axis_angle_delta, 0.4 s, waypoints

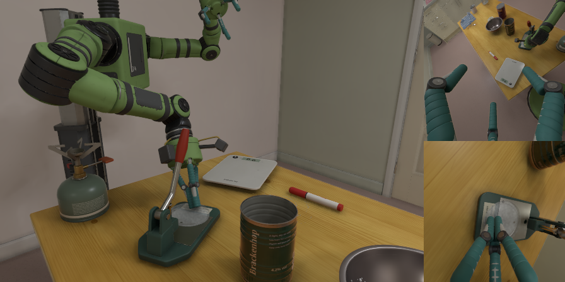R 364 -412 34, 26 -50 -83, 39 -73 56, 2. L 425 -4 442, 34 -72 -60, -89 -46 5, 102. Camera 453 -995 362, -8 95 -30, 100 7 -2

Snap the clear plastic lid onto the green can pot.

right position: -0.1 -0.4 2.1; rotation: 0.88 -0.22 0.43 0.3; gripper: 0.0
left position: 0.0 0.0 0.0
